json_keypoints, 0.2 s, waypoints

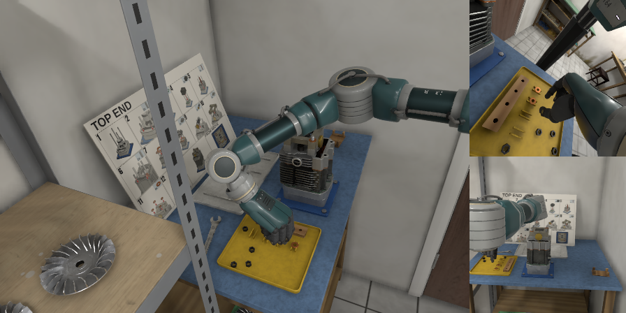R 503 -47 848, -2 -1 -100, -100 3 2, 11, tips 15 29 125, 15 65 125, 6 44 74, -10 40 66, -21 39 59. Base. Camera 308 440 1443, 41 -72 -57, -90 -43 -10
{"arm": {"points": [505.5, -46.8, 968.1, 518.1, -47.9, 847.8, 487.6, -47.1, 848.5], "thumb": [15.0, 28.9, 124.7], "index": [15.0, 65.1, 125.4], "middle": [6.5, 43.7, 73.8], "ring": [-9.8, 39.9, 65.7], "little": [-21.2, 39.0, 59.1]}, "base": [0.0, 0.0, 0.000]}

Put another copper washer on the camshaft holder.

{"arm": {"points": [504.5, -57.8, 958.7, 517.2, -58.8, 838.4, 486.7, -58.1, 839.0], "thumb": [14.9, 28.9, 124.7], "index": [14.9, 64.8, 125.3], "middle": [6.4, 43.8, 73.4], "ring": [-9.8, 39.9, 65.8], "little": [-21.0, 39.0, 58.3]}}
